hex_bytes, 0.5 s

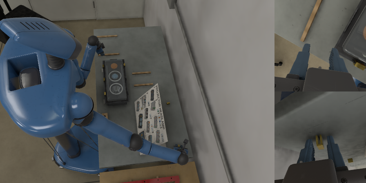R 382 1565 482, 12 81 57, -98 0 20, 28. L -209 1428 1211, 16 93 34, 38 26 -89, 40. Base. Camera 1587, 5 86 51, 100 -6 0

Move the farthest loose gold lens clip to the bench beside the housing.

80B801804800800800FFF800800800800800800932800800800
